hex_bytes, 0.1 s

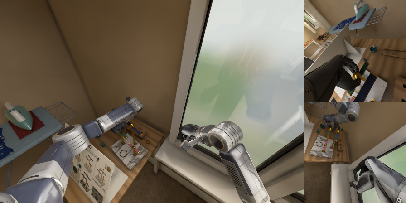R 150 491 294, 0 100 0, -35 0 94, 11, tips 15 29 124, 15 65 125, 6 43 74, -10 40 66, -22 39 60. L -207 608 462, -3 99 11, 96 0 29, 19, tips 15 -29 124, 24 -63 125, 6 -63 125, -10 -40 64, -21 -39 58. Base. Head 4 39. Camera 1544, 0 64 77, 100 0 0

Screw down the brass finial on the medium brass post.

800800800800800800E3B8008008008008008008008008008008008008008008007F77FE803817802819F758008008007FF80D7F08008008008007F97EA800800800800800800800800
